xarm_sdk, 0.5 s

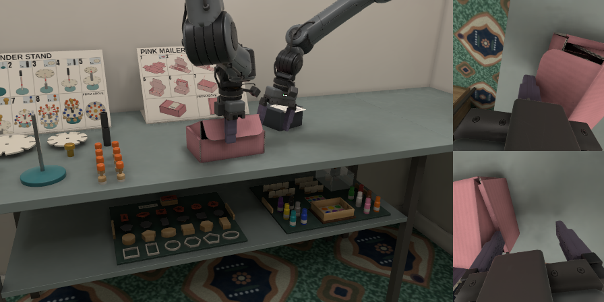R 360 -157 75, 1 23 -97, -1 -97 -23, 94. L 289 28 80, -1 0 -100, 100 -1 -1, 0. Base. Camera -782 527 522, 84 -38 -38, -41 -91 1
right.set_servo_cartesian([359.9, -156.9, 75.2, -166.7, -0.3, -0.7])
right.set_gripper_position(850)
left.set_servo_cartesian([289.3, 28.4, 80.3, -179.4, -0.2, 89.3])
left.set_gripper_position(0)
base.move(0.0, 0.0, 0.0)

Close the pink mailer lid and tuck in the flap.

right.set_servo_cartesian([355.8, -159.2, 62.9, -169.9, 0.0, -0.7])
right.set_gripper_position(848)
left.set_servo_cartesian([331.3, 26.2, 100.9, -179.8, 0.0, 89.3])
base.move(-0.1, -0.1, 0.0)
